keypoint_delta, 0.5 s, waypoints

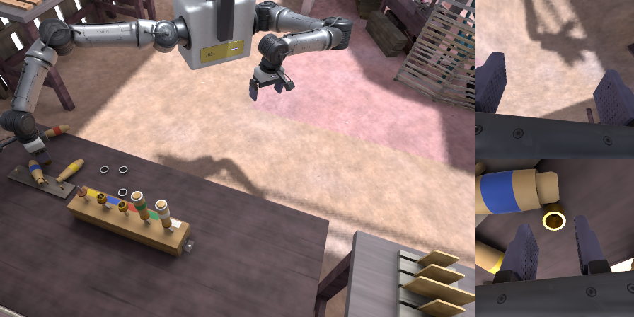R -686 931 709, 0 100 0, -65 0 76, 40. L 145 706 862, 0 100 0, -89 0 -45, 94. Base. Camera 983, 5 79 61, 100 -6 0

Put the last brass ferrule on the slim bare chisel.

R500537499 L500500500 B500500500
